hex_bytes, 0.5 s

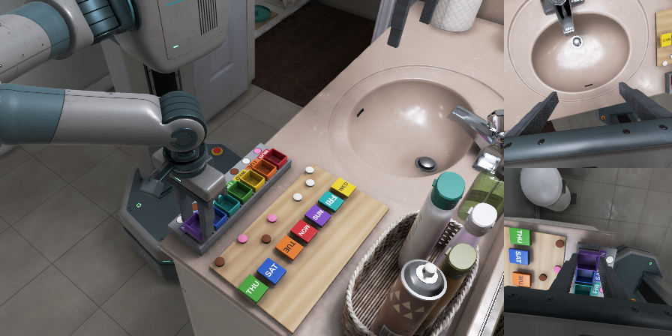R -108 664 461, 0 100 0, -78 0 63, 43. L 354 482 859, 0 100 0, -70 0 -71, 128. Camera 726, 0 74 67, 100 0 0

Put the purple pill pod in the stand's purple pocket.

7F87FA8CE800800800B61801801800800800800000
